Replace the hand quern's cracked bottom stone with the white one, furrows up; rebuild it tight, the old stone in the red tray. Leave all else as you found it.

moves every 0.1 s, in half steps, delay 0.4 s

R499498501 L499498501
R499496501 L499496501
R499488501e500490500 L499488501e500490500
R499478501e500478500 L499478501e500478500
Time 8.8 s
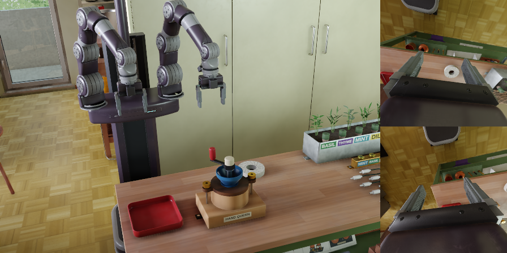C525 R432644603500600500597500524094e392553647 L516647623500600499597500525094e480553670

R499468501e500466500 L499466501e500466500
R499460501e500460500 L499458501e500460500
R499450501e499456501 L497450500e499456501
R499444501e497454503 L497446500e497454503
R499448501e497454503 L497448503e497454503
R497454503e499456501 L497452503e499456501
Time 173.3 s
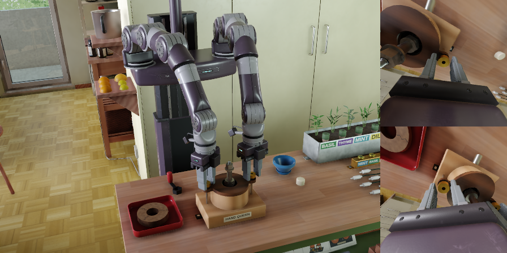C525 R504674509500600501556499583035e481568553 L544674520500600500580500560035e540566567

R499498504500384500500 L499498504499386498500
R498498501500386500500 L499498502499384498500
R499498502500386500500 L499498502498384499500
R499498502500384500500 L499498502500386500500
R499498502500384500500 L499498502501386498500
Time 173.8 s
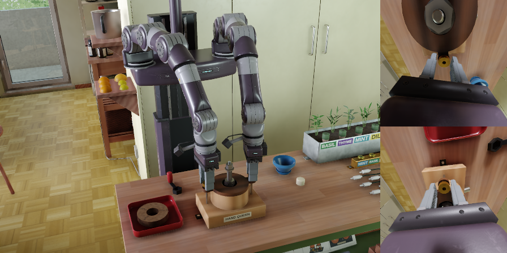C525 R504674509500600500457500590035e481568553 L544674520500600501489499599035e539567567

R499498502500392500500 L499498502501392498500
R499498502500430500500 L499498502498430499500
L499498502498472499500
hold
R499498502498500499481 L499498502500502500481
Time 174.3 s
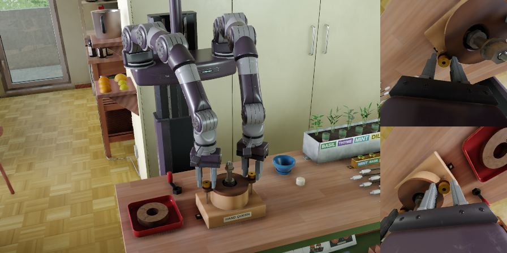C525 R504674509500600500402499519035e481568553 L544674520500600501414500550035e540567568

hold
L499498502
hold
R499498504500508500500 L499498502500508500500
R499498504501548498500 L499498502500546500500
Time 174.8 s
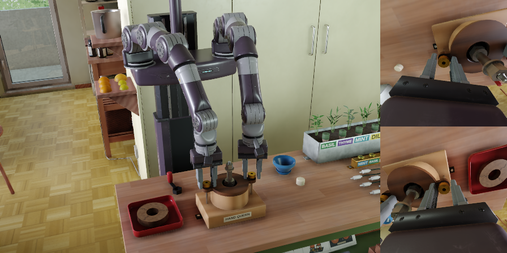C525 R504674509499600500402499478027e481568553 L544674520500600500401500511026e540567568

R499498504501590498500 L499498502500588500500
R499498502500610500500 L499498502500610500500
R501498502500614500500 L499498502499614502500
R501498502500616500500 L499498502499614502500
R501498502500614500500 L499498502501614502500
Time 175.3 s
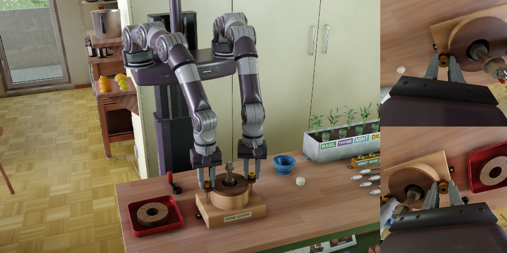C525 R503674509500600500400500491025e481568553 L544674520500600500403500524025e539567568

R501498502500614500500 L499498502501616502500
R503498503501616498500 L499498502501616502500
R504498501501616498500 L499498502501614502500
R504498501500616500500 L500498500501614502500
R504498501500614500500 L500498500499614502500
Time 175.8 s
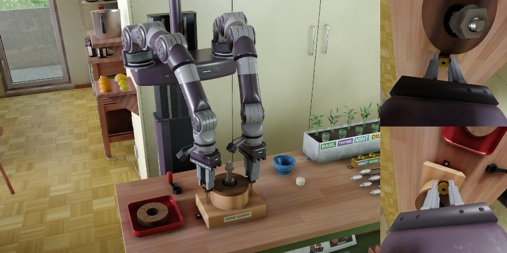C525 R503674509499600500440500580025e481568553 L544675520501600500469500595025e539567568

R504498499499614498500 L500498500500616500500
R502498499499616498500 L500498500500616500500
R502498499498616499500 L500498500499616502500
R502498499498616499500 L500498500499614502500
R503498497498616499500 L500498500499614502500
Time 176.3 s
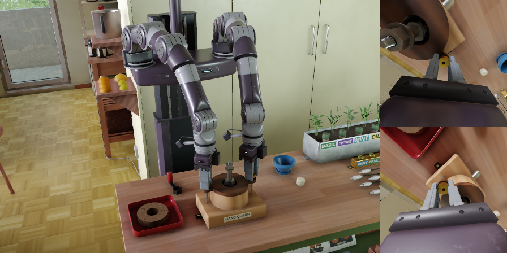C525 R503674510499600501529500596025e481568553 L544675520500600500558500581025e540567568

R501498496498616499500 L500498500499616502500
R501498496498616499500 L500498500499616502500
R501498496498614499500 L500498500499614502500
R501498498498614499500 L500498500499614502500
R499498498498616499500 L499498502501616502500
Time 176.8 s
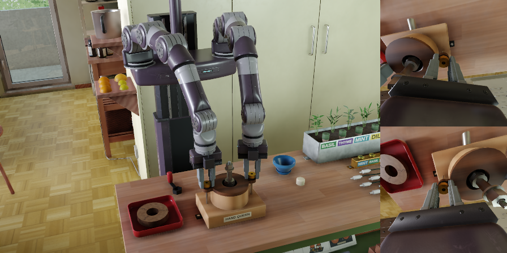C525 R503674510500600501599500514025e481568553 L544675520500600500598500481025e540567568

R499498498498616499500 L499498502502616501500
R499498498498616501500 L499498502502614501500
R499498498498614501500 L499498502502614501500
R498498499498616499500 L499498502501616502500
R498498499498616499500 L499498502501616502500
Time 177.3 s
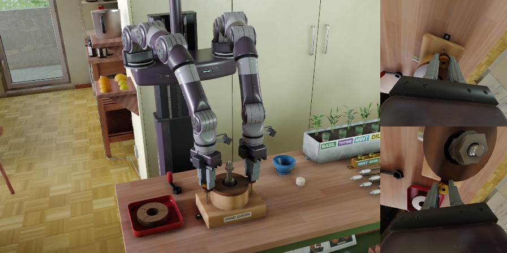C525 R504675510500600501562500422025e481569553 L544675520500600500533500406025e540567568

R498498499498616499500 L499498502500614500500
R498498501500608500500 L499498502500606500500
R498498501500570500500 L499498502500570500500
hold
hold
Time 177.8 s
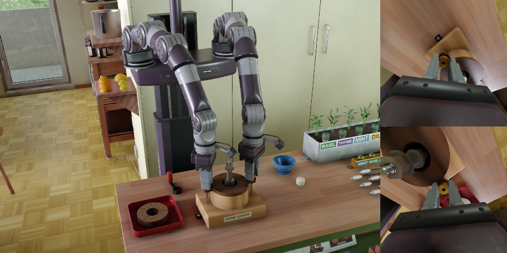C525 R504675509500600500464500407025e481569553 L544675520499600500435500424025e540568568

L499498502500500500500
hold
R499498502500500500510 L499498502500500500510
hold
hold
hold
